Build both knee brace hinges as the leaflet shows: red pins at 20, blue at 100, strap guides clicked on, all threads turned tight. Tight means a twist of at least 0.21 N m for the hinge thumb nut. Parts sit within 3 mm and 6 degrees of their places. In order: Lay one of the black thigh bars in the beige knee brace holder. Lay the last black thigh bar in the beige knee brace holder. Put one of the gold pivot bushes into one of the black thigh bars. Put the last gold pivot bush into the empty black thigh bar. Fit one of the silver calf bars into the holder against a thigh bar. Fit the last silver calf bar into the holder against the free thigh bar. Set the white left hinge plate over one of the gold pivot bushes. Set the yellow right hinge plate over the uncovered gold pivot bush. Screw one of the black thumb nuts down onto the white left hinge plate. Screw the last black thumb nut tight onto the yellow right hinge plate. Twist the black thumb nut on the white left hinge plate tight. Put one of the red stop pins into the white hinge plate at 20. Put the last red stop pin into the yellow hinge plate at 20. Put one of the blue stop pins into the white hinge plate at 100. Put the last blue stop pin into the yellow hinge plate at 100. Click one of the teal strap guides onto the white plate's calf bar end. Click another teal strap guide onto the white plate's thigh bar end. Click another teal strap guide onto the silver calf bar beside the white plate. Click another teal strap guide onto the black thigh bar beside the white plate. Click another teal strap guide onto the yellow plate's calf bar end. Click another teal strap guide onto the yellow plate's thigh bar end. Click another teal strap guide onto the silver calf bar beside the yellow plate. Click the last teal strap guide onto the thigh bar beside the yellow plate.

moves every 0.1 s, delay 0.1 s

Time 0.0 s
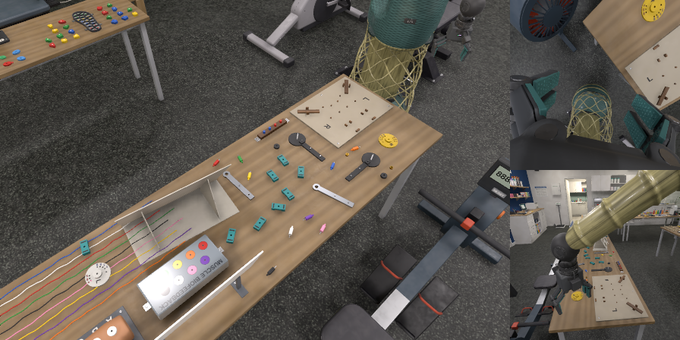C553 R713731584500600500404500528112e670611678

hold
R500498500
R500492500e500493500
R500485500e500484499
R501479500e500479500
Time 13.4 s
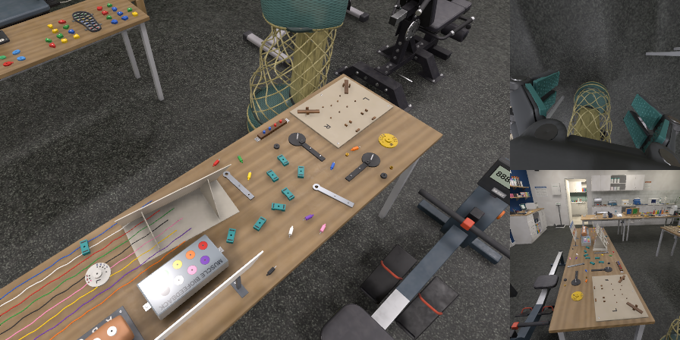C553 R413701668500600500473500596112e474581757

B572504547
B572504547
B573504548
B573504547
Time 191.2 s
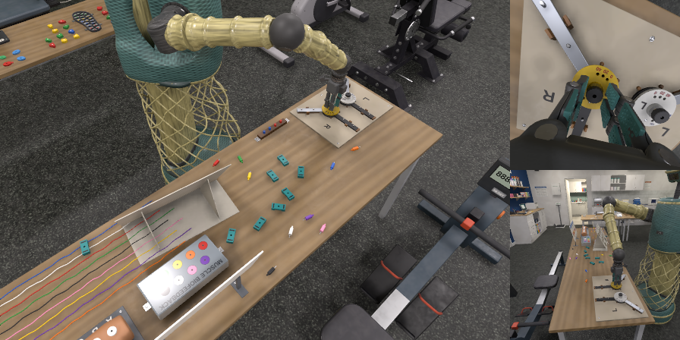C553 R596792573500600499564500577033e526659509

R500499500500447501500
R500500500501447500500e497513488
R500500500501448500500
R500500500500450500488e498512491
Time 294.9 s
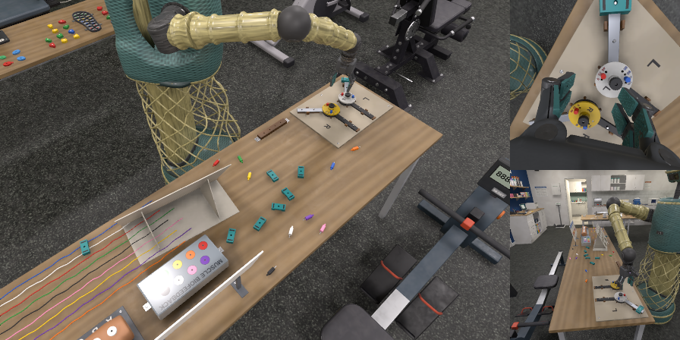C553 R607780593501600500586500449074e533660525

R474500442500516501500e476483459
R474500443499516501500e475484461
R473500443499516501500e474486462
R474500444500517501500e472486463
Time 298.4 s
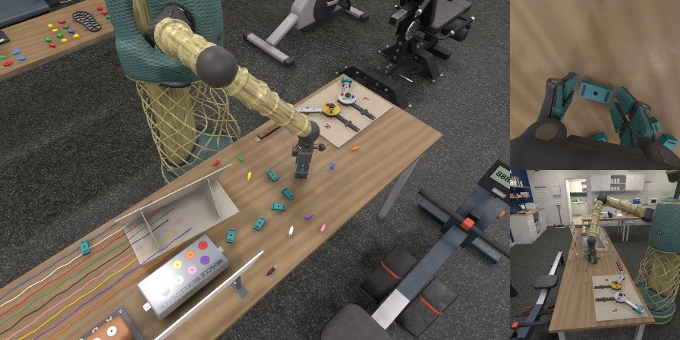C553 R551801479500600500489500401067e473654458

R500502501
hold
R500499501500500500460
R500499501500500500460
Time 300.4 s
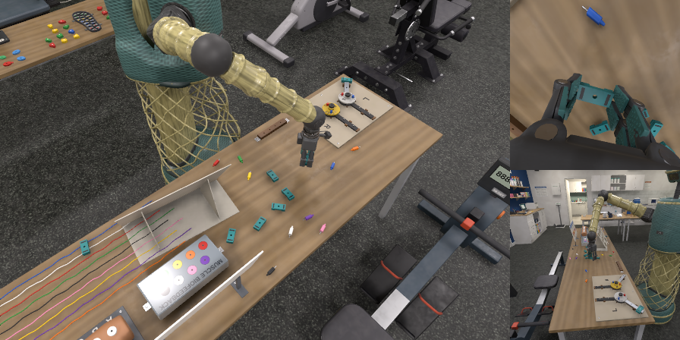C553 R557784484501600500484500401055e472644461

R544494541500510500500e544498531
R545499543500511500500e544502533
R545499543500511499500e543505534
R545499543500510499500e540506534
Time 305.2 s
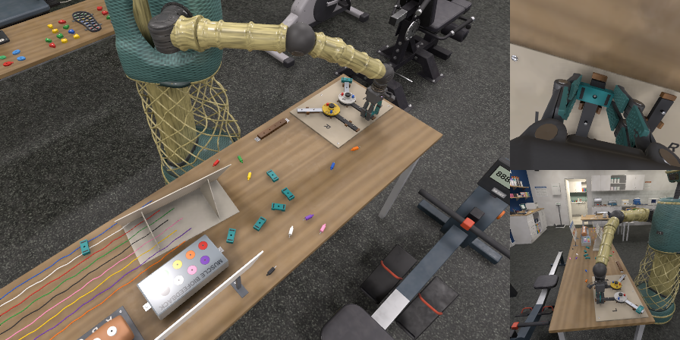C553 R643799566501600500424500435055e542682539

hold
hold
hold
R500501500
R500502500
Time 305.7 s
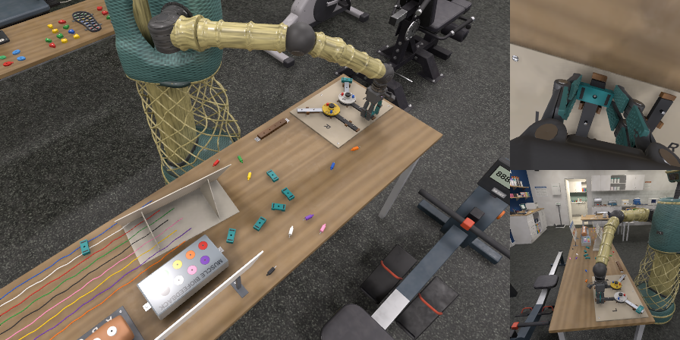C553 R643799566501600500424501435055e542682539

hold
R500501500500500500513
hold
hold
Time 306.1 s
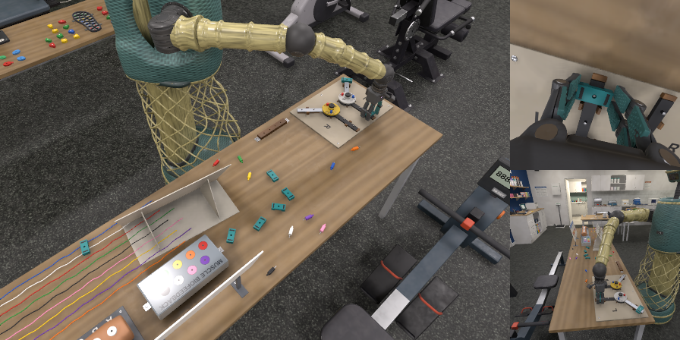C553 R643800566501600500424501435066e542683539

hold
hold
hold
R500494501
R499486500
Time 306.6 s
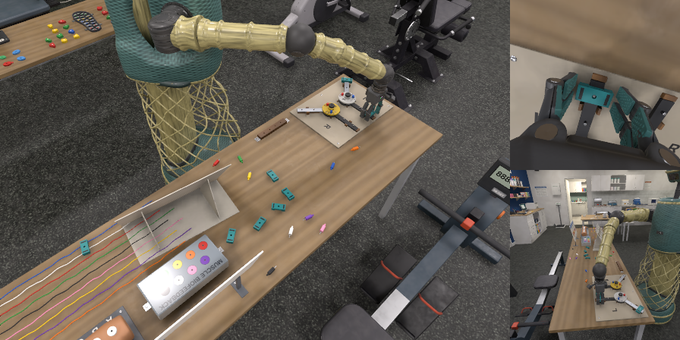C553 R643800566500600500424500435068e542683539

R498473499e496480493
R495463497500499500506e495473489
R489463491500496501500e491468484
R480470484500493501500e487465477
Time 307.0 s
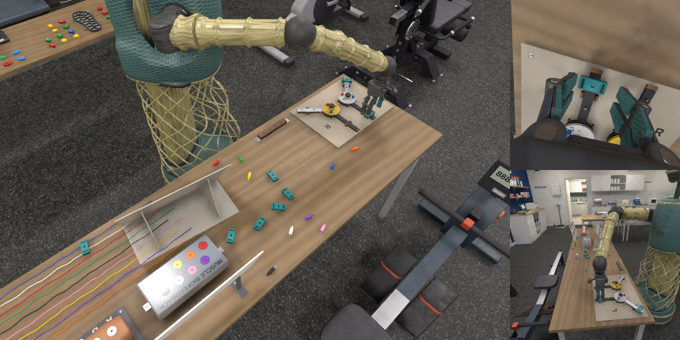C553 R642787565501600500425500434072e540674536

R468482476500489501500e482466466
R459491468500486500500e478468457
R453497463500484500500e475472454
R451499461500484501500e472475454
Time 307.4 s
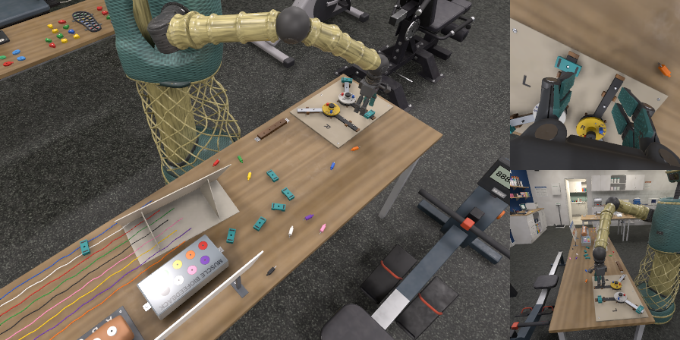C553 R627780554501600500438500422074e532659522

R450500461500484501500e471480455
R451500462500483501500e469482456
R450500461500483501500e467485456
R450500460500483501500
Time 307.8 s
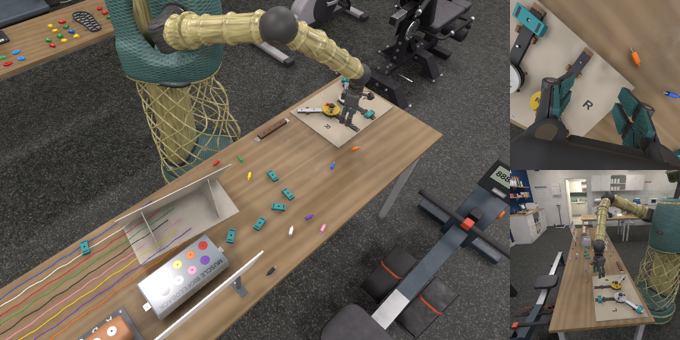C553 R605780538501600500459500409074e519649503

R450501461500483501500
R450500462500483501500e462491460
R451500461500483501500e459494459
R450500460500483501500e458495462
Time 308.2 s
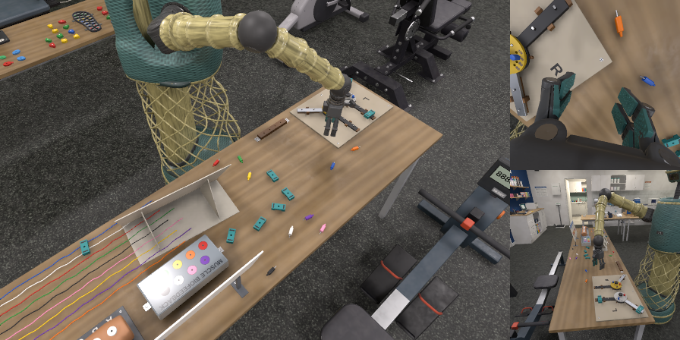C553 R582780521501600500484500401074e502643485

R450501460500483501500e455496463
R450501461499483501500e454499465
R451500461499483501500e451500466
R451500461500484501500e449502467
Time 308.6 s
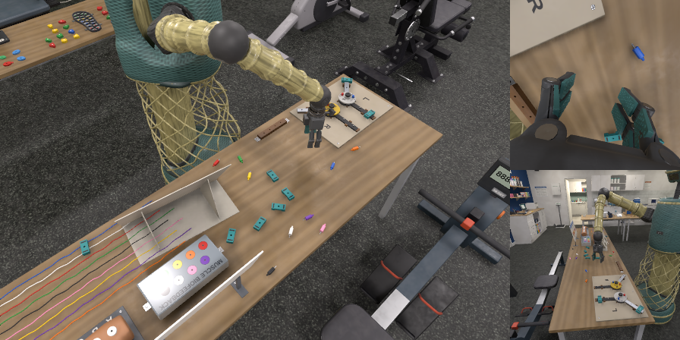C553 R560780504501600500510500401074e482641469

R450500461500484501500e445504468
R450500461499483501500e443506471
R451500461499483501500e441508474
R453501462499484501500e442510477
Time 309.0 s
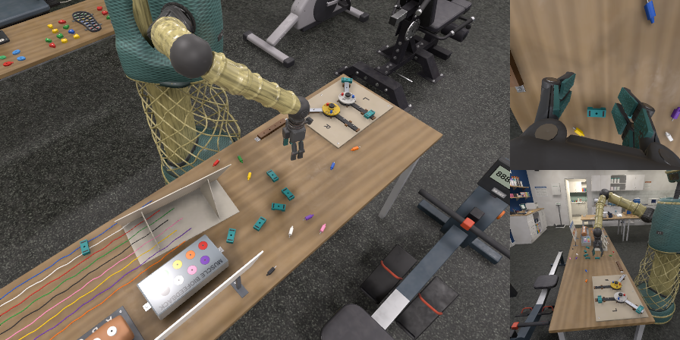C553 R538780488501600500535500406074e457643455

R459504468499487501500
R468508475500490500500
R480517483500493501500
R489525490499496501500e502513496
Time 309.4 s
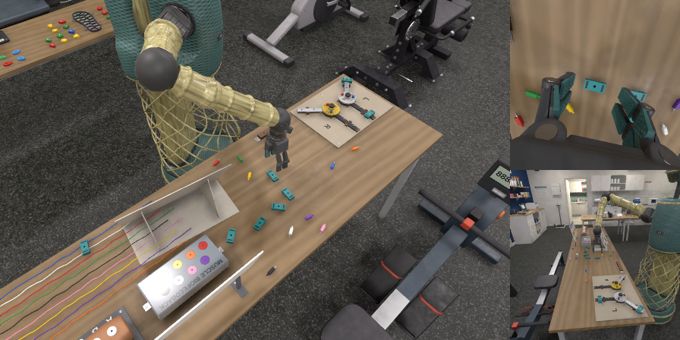C553 R522783475501600501552500414074e434648447

R496524496e509511498
R499517499e509507499
R500507500
hold
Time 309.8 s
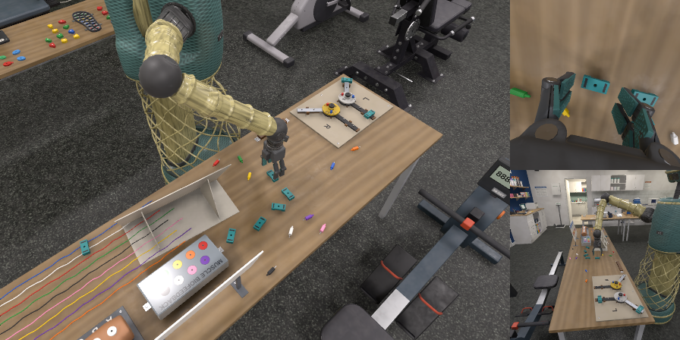C553 R520792474500600500554500416074e436652446

hold
hold
hold
R500505501
R501511501500500500493
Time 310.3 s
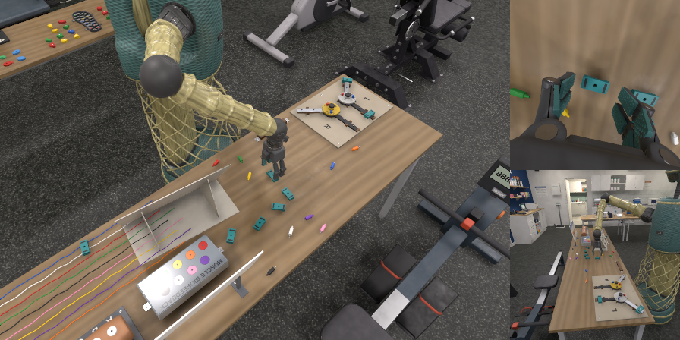C553 R520792474500600500554500416074e436652446

R501518501
R501522501e514510500
R500519501e510511499
R500513501
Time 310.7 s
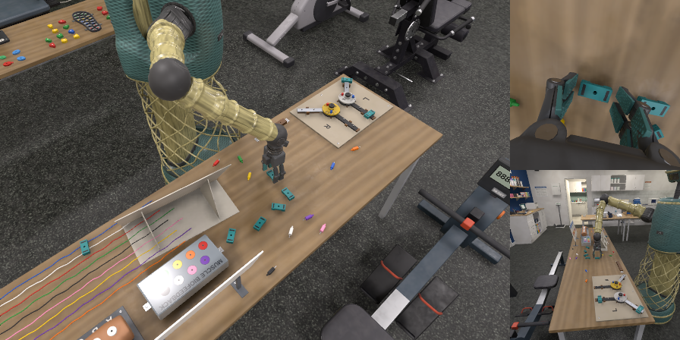C553 R520801474500600500554500416067e441655446

R500506501
hold
hold
R500499501500500500460
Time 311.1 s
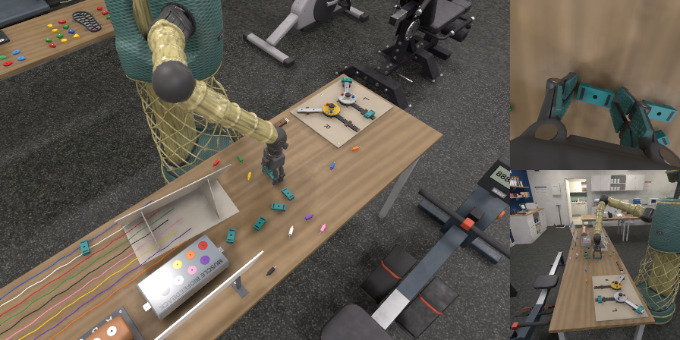C553 R520803474500600500554500416067e443657445

R500500501500500500460
R500500501500500500460
R500499500500500500490
R500499500500500500490
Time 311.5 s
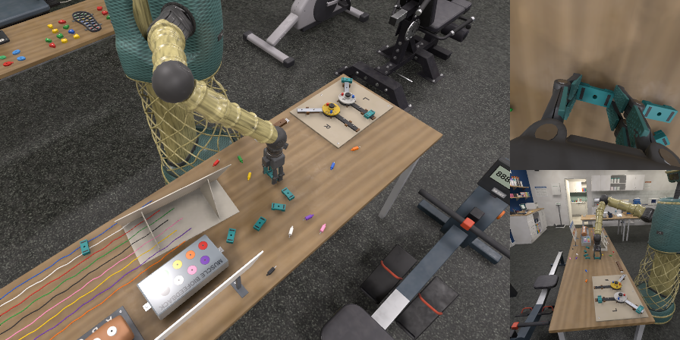C553 R520803474500600500554500416055e443657446

R500500500500500500490
R500500501
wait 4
R500494500
R500486501
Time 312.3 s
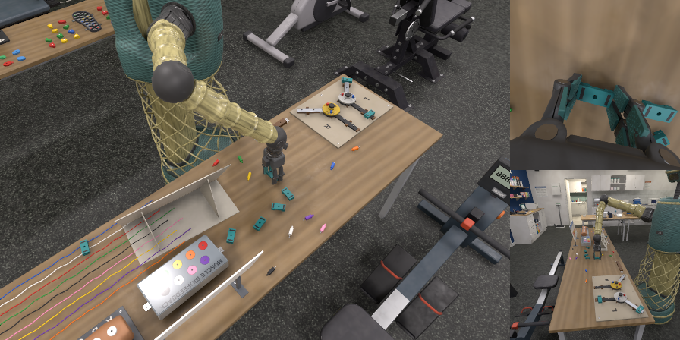C553 R520803474500600500554500416055e443657446

R501474503499499500500e488488501
R504464507e486484502
R510461515500498500500e494481505
R516464524500496501500e507480509
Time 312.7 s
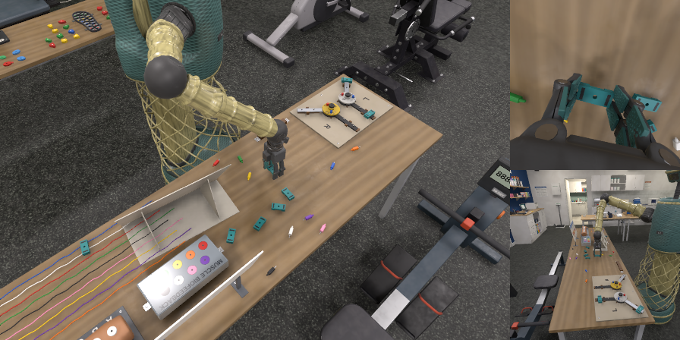C553 R521793475501600499554499416055e438652446

R524473534500494501500e526481514
R529484544500493501500e541484518
R533493549500492500500e551489521
R534499550501491500500e553493523
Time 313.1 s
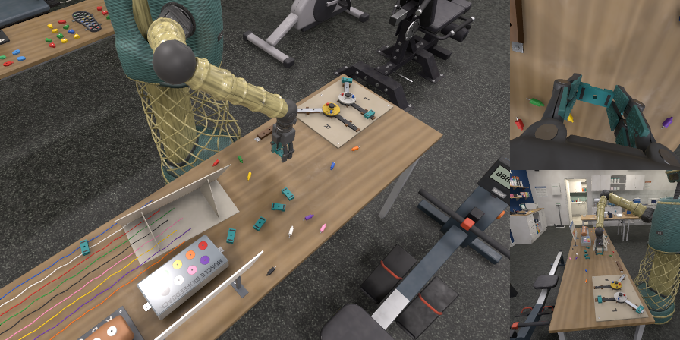C553 R531781489500600499561500421055e449644452

R534500551501492499500e552496525
R534500551500492499500e550498527
R535500551501492499500e548500528
R535500551501492500500e546502529
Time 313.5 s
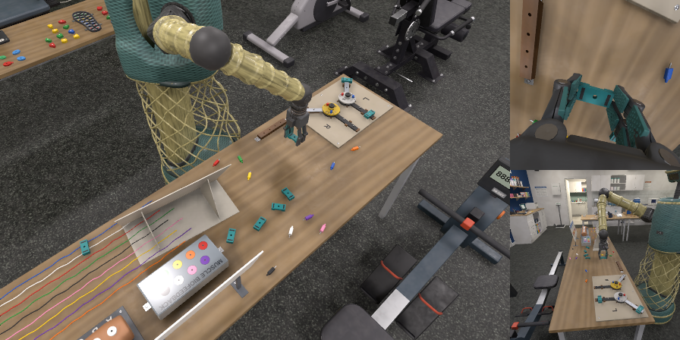C553 R546780511500600499571499429055e473641463

R535500550500491500500e544503531
R535500550500491499500e542504532
R535499550501492499500e539505532
R534499550501492499500e538507534
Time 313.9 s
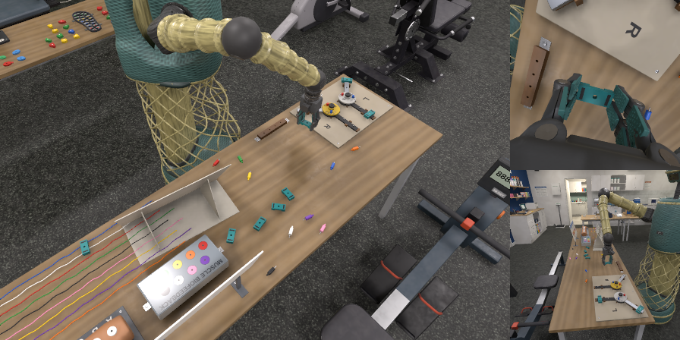C553 R562780533499600499579500439055e493642477

R534500550500492499500e536509534
R534500550500492500500e535511535
R535500550501492500500e533512536
R535500550501492499500e531513537
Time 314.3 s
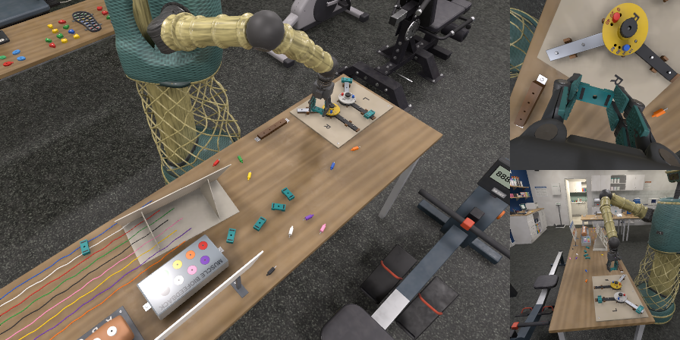C553 R578780555499600499586500449055e510646492

R535500550500492499500e529514537
R535499550500491499500e528515539
R534500550500491499500e526516539
R534500549500492499500e524518540
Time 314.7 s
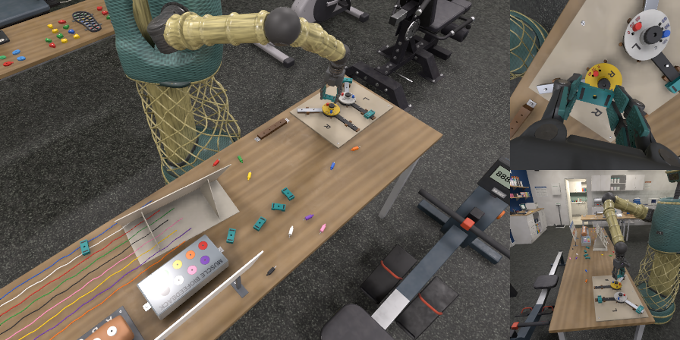C553 R594780577499600499592500461055e524652509

R535500549501492499500e523519542
R535500550501492499500e521521542
R535499549500492499500e519522543
R533501547500492499500e517523544
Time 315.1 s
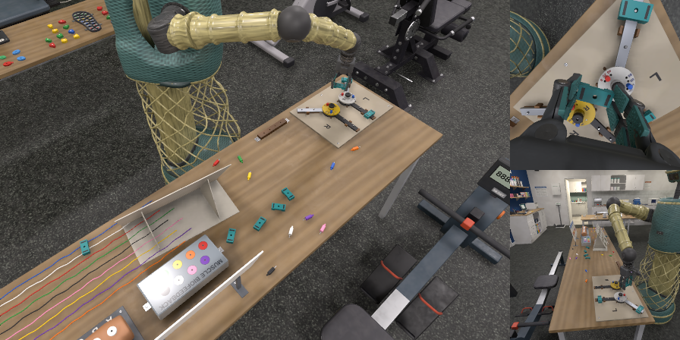C553 R609780599499600500596501473055e535661527

R528506539500493499500e514522540
R521513529500495499500e511523532
R514521518500497499500e508524522
R508528508
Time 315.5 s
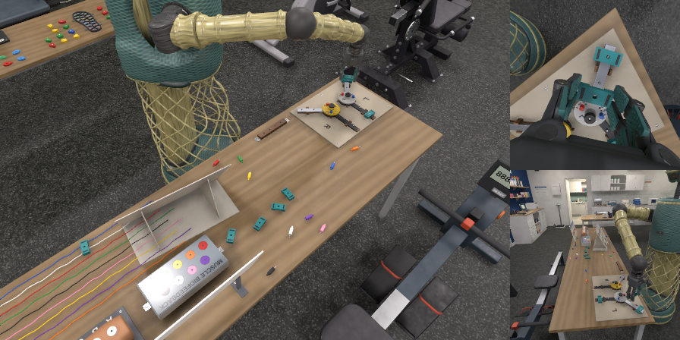C553 R621783616499600500599501483055e541672545

R503525502
R501516500
R500507499
hold
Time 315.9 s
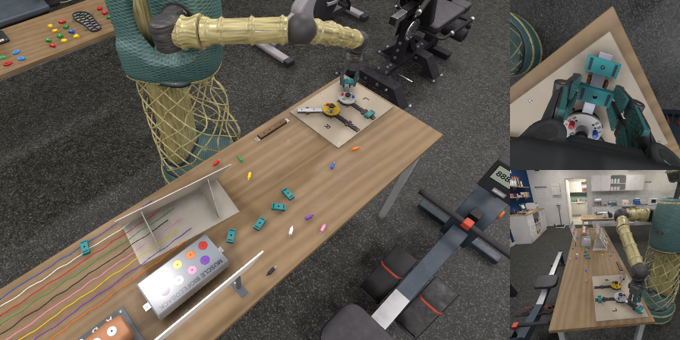C553 R624793619500600500599500484055e543679549

R500500499
hold
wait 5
R499501496
R498502493
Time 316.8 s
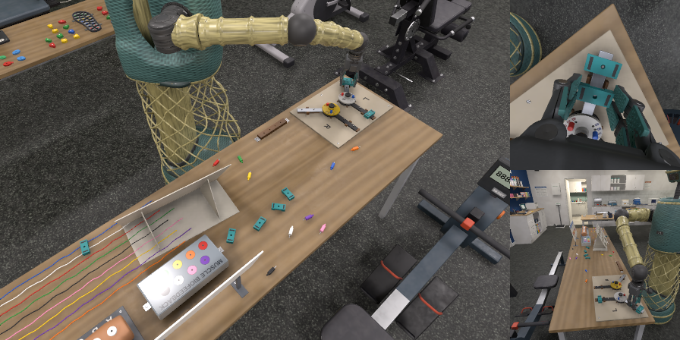C553 R624794619500600500599500484055e543680549

R499502492
R499502493
R499504496
R500506498
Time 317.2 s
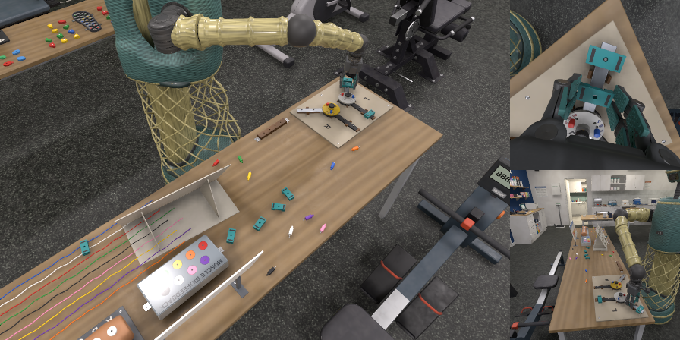C553 R623795615500600500599500484055e543679547

R500508500
R500509500
R500510500e501511499
R500511500e501510500
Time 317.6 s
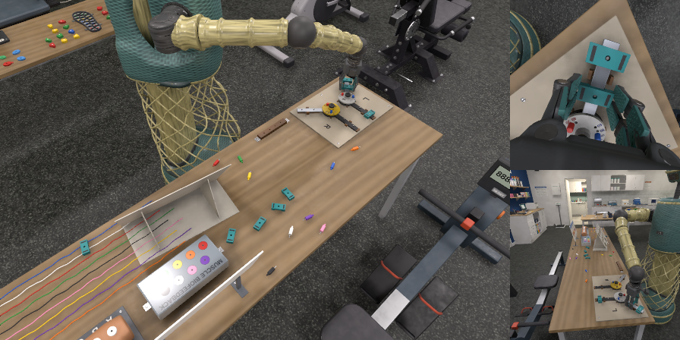C553 R623798615500600500599500484055e543681547

R500515500
R500516500
R500509500
R500503500
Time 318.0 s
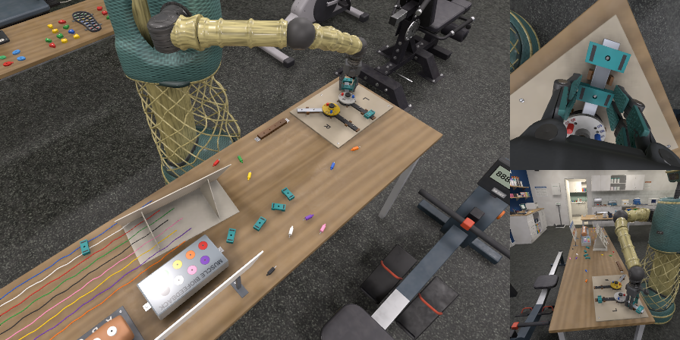C553 R623798615500600500599500484055e543682547

R500500500
R500498500
hold
R499498500
hold
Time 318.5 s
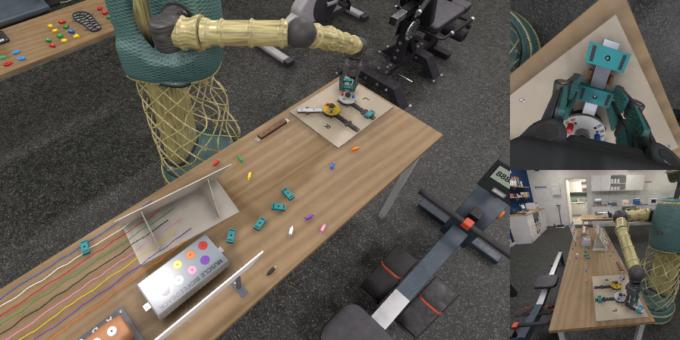C553 R623798615500600500599500484055e543681547

R500498500
hold
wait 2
R500501500
R500502500
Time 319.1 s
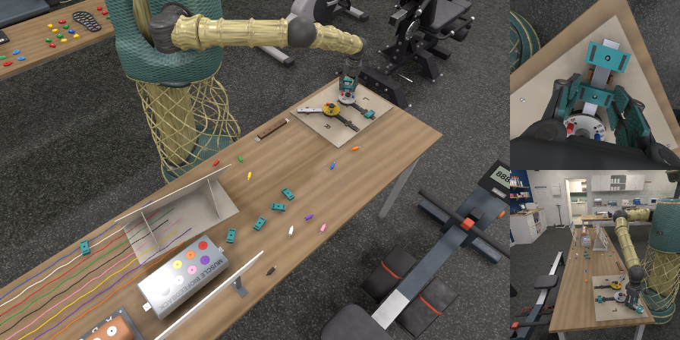C553 R623798615500600500599500484055e543681547

hold
R499501500500500500513
hold
hold
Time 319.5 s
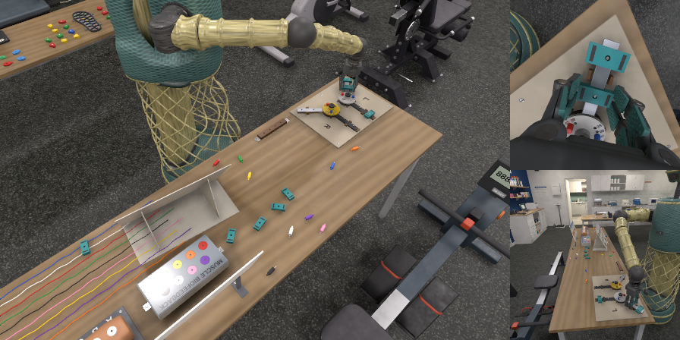C553 R623798615500600500599500484060e543681547

hold
hold
hold
R500494500
R500486500
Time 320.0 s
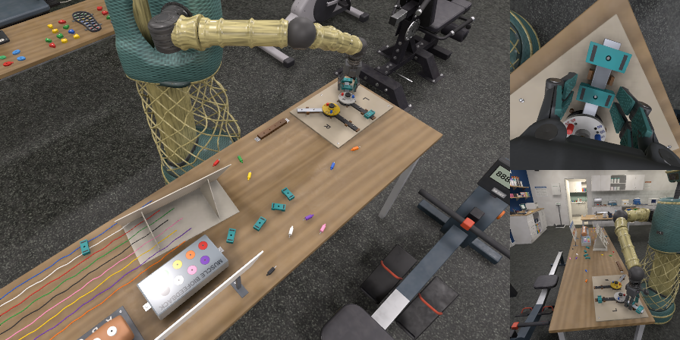C553 R623798615500600500599500484068e543682547

R499473498e497484492
R497464495500500500506e495477488
R492466485500502500500e492474479
R487474475500504500500
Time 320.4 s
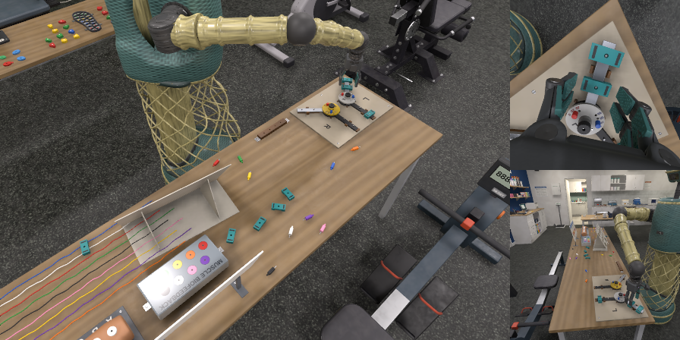C553 R622788614500600500599500484068e542674544

R481485461500505500500
R476494451500506501500e483479456
R473499445500508501500e480483451
R472500443500508501500e478483452
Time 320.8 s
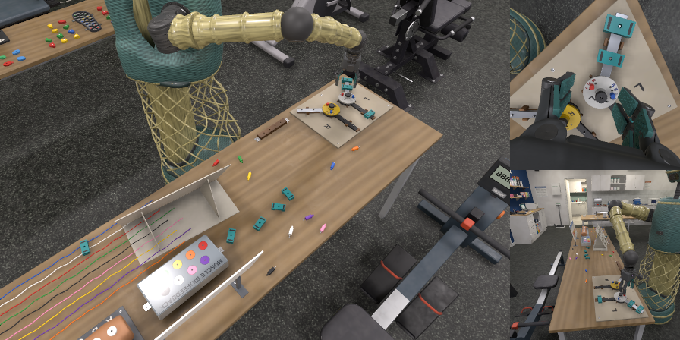C553 R614780598501600500597499477074e535663529

R471500443500508501500e476484453
R471500444500508501500e474485455
R471501443500508501500e473487457
R472500443500508500500e471487458
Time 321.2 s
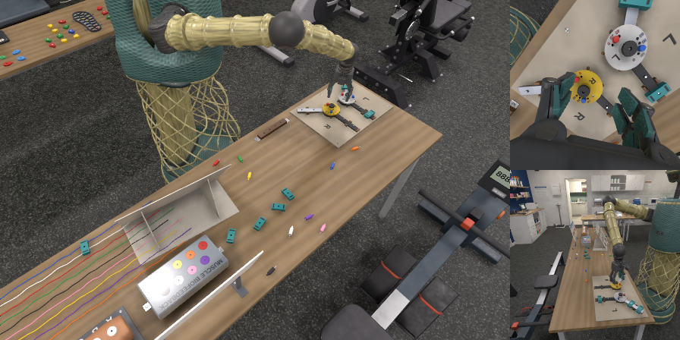C553 R601780574500600500594500465074e525656508

R472500443500508500500e469488459
R471500444500507501500e468492460
R472500444499507501500e467493462
R472500443499508501500e465494463
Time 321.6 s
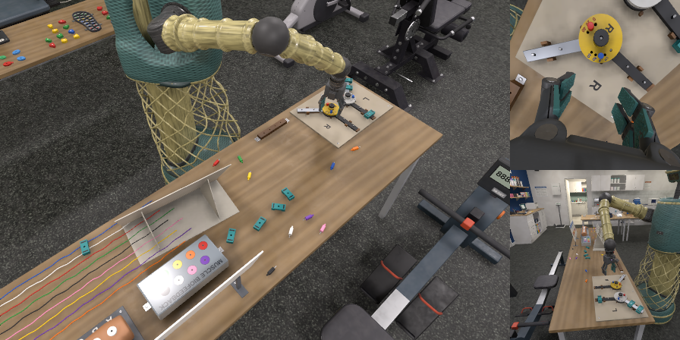C553 R588780549501600501589500454074e511651490

R472499444500508501500e463495464
R472500444500508501500e462497465
R472500444499508500500e461498467
R472500444499508500500e459499468
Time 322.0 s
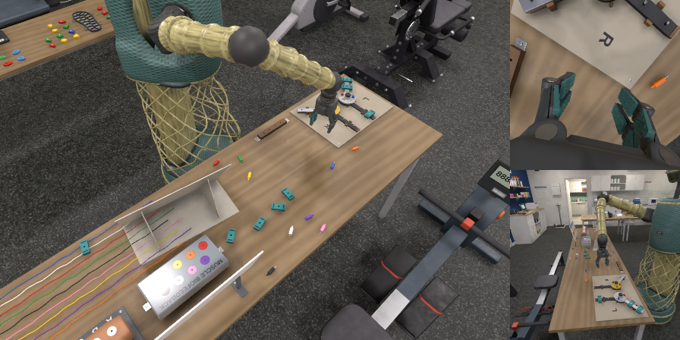C553 R575780524500600501583500444074e494649474

R472499444500508501500e458500470
R472499444500508501500e458502472
R472500444499508500500e457503474
R471500444499507500500e456505476
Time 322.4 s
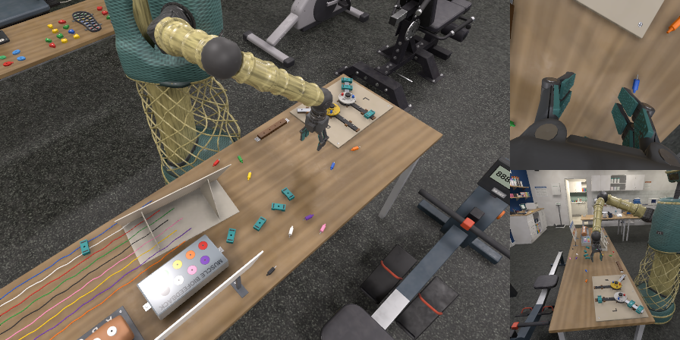C553 R562780499500600501575500434074e474649460

R472499444499507501500e455507477
R472499444500508501500e456508479
R472500444500508500500e457509482
R473500446499508500500e458510484
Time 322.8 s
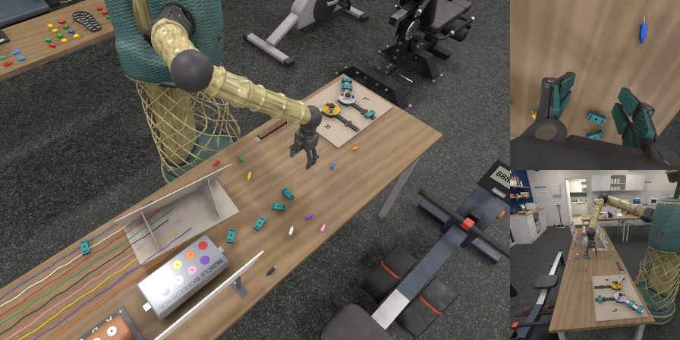C553 R549780475500600501567500426074e454652450

R476503453499507501500e467510488
R482507463499505501500e476511491
R489516476499503500500e491511495
R494524487499502500500e503510498
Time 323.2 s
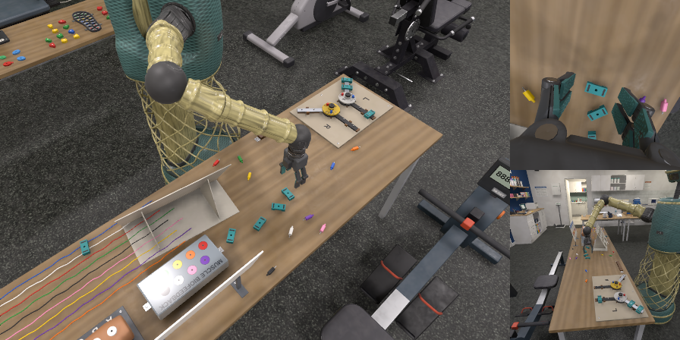C553 R538782454500600501559501419074e438658444

R498523495
R500516499
R500507500
hold
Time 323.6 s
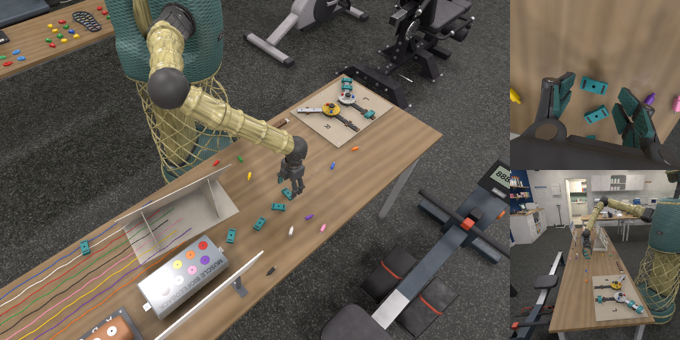C553 R536792450500600500558500418074e440661444

R500499501
hold
hold
hold
hold
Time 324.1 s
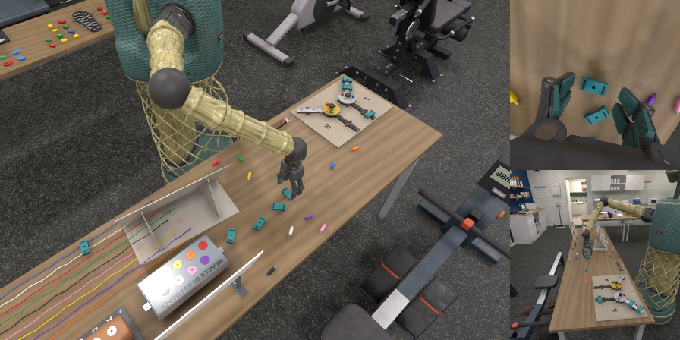C553 R536792450500600500558500418074e440661444

hold
hold
R500499502
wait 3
R500505500
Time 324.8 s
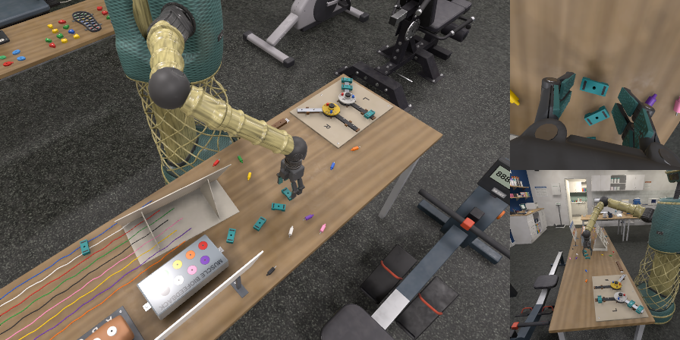C553 R536792451500600500558500418074e440661444

R499511500500500500493
R498517501
R498521501e507510499
R499518501
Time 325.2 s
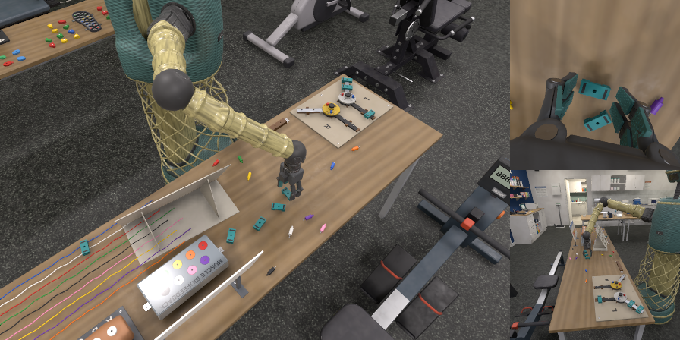C553 R535798450500600500558500418067e443662444

R500513501
R500506501
hold
R500499500
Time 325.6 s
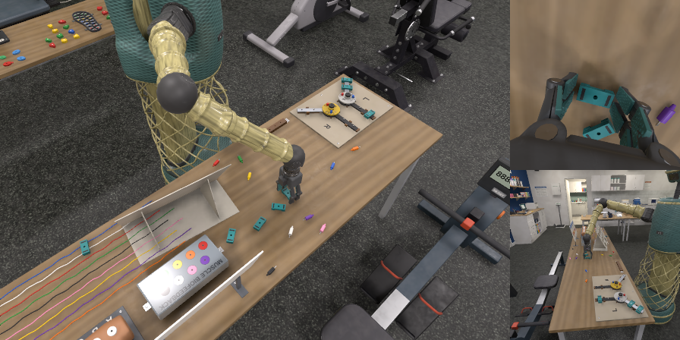C553 R535803451500600500558500418067e445665444

R500499500500500500460
R500499500500500500460
R500499501500500500460
R500500501500500500490
